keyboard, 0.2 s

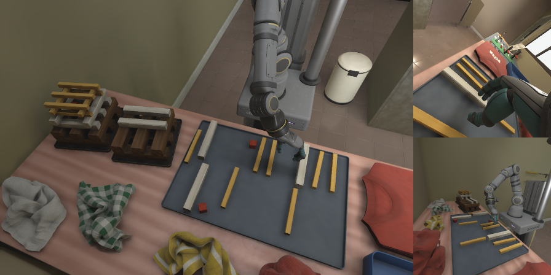R 239 701 458, -1 100 0, 89 1 -46, 37, tips 13 14 104, 18 64 105, 4 64 105. Base. Camera 790, -3 80 60, 100 3 0

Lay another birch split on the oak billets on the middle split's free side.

> d34 f11 w2 q3
